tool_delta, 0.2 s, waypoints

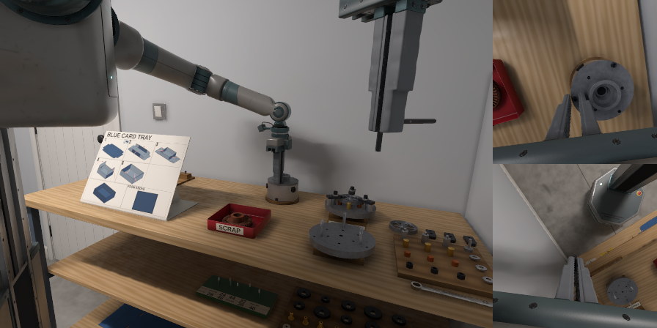R 156 19 318, 0 100 0, -42 0 91, 4. L 126 292 1055, 0 100 0, 52 0 85, 16. Base. Camera 390, 0 21 98, 100 -1 0

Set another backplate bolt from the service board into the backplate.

R500500500500500501496 L501499500500500379500 B500500500
